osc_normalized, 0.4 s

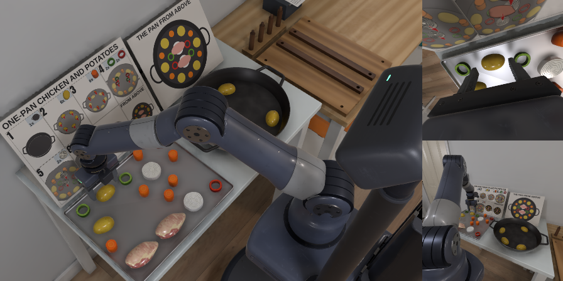R 567 299 903, 0 1 -100, 3 -100 -1, 70. Base. Camera -67 578 2072, 36 -43 -83, -75 -66 1

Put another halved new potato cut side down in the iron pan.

[0.002, 0.002, -0.130, -0.006, 0.000, 0.004, -0.28, 0.000, 0.000, 0.000]
